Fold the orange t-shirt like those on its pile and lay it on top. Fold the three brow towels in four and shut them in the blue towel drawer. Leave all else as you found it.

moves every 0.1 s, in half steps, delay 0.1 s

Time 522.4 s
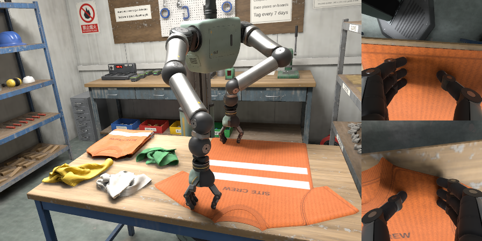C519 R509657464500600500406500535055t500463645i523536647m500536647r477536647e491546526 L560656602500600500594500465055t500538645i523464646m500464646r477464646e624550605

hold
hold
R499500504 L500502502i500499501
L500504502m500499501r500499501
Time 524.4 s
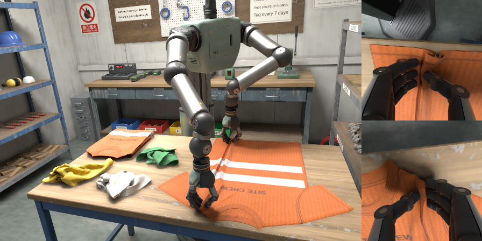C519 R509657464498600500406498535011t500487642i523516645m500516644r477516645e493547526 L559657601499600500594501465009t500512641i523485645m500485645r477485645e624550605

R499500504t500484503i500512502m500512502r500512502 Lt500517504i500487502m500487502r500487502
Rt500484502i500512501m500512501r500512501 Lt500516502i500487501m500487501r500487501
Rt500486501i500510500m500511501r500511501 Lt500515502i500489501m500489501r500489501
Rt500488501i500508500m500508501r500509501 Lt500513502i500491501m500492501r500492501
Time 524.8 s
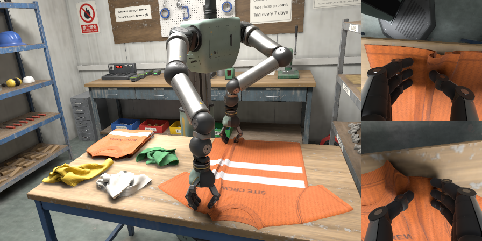C519 R509657464499600500406499535033t500475644i523526646m500525646r477525646e493547526 L560657601499600500594501465032t500524644i523475646m500474646r477474646e624550605

Rt500490501m500507501r500507501 Lt500512502m500494501r500493501
Rt500497501i500500501m500502501r500502501 Lt500503501i500499501m500499501r500499501
Rt500503500i500498500m500499500r500499500 Lt500495499i500502500m500502500r500502500
Rt500516497i500491499m500492499r500492499 Lt500482495i500509498m500509498r500509498
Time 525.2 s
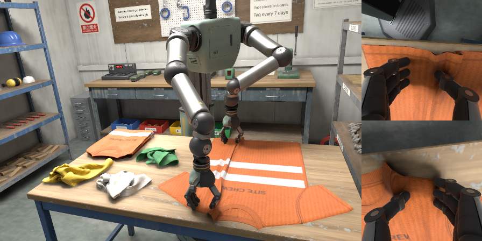C519 R510657464499600500406499535041t500469644i523531647m500528646r477529646e493547526 L560657601499600500594501465044t500533645i523470647m500471647r477470647e625550605

Rt500527490i500485496m500486496r500486496 Lt500470489i500515496m500515496r500515496
Rt500529488i500483496m500484496r500484496 Lt500470488i500516496m500517496r500517496
Rt500519492 Lt500481493
Rt500505500i500495500m500494500r500494500 Lt500496500i500505500m500506500r500506500
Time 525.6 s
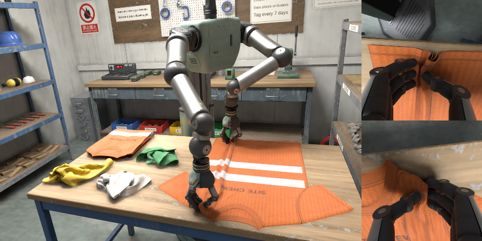C519 R509658464498600500406498535004t500494636i523516643m500515643r477515643e493547526 L560657601499600501594501465004t500506636i523485643m500485643r477485643e625550605

Rt500497504i500499501m500498501r500499501 L499500504t500502503i500501501m500501501r500501501
Rt500490506i500504502m500503502r500504503 Lt500510506i500496503m500497502r500495503
Rt500483507i500509503m500508503r500509503 Lt500517507i500491503m500491503r500490503
Rt500482506i500510503m500510503r500511503 Lt500519507i500490503m500490503r500489503
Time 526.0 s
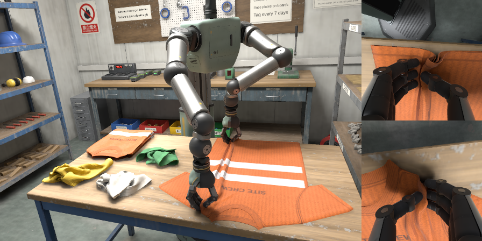C519 R509657464499600500406499535006t500491640i523515644m500514644r477514644e493547526 L559657602499600500594501465005t500509640i523486644m500486644r477486644e624550605

Ri500508502m500510503r500511503 Lt500518505i500489502m500490502r500489502
Rt500491502i500506501m500509502r500509502 Lt500516504i500491502m500491502r500491502
Rt500493502i500505501m500508502r500508502 Lt500515503i500493501m500493501r500493501
Rm500507501 Lt500513502i500495501
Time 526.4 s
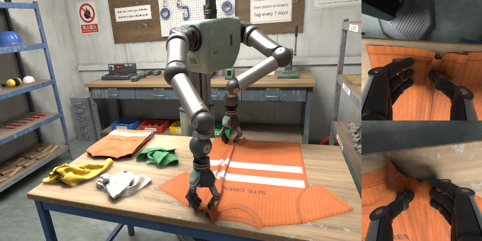C519 R510657464499600500406499535028t500476644i523524647m500522646r477523646e493547526 L559657602499600500594501465028t500522644i523477646m500477646r477477646e624550605

Rt500495501 Lt500511502
Rt500500499i500499500m500501500r500501500 Lt500502500i500498500m500499500r500499500
Rt500507498i500496499m500496499r500496499 Lt500488497i500505499m500505499r500505499
Rt500515495i500492498m500491498r500492498 Lt500475492i500512497m500512497r500512497
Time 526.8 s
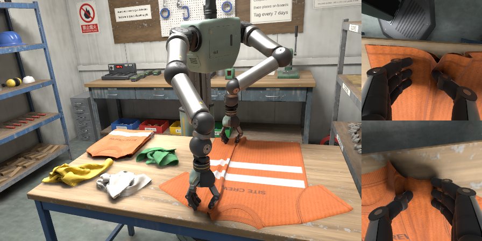C519 R509657464499600500406499535033t500475645i523525647m500525646r477524646e493547526 L560657601499600500594501465036t500529645i523475646m500475646r477475646e624550605

Rt500522492i500488496m500488497r500489497 Lt500466485i500518495m500518495r500518495
Rm500489498r500490498 Lm500516495r500516495
Rt500509497i500494499m500494499r500494499 Lt500486495i500509498m500510498r500510498
Rt500500502i500498501m500498501r500498501 Lt500498502i500503501m500506500r500503501
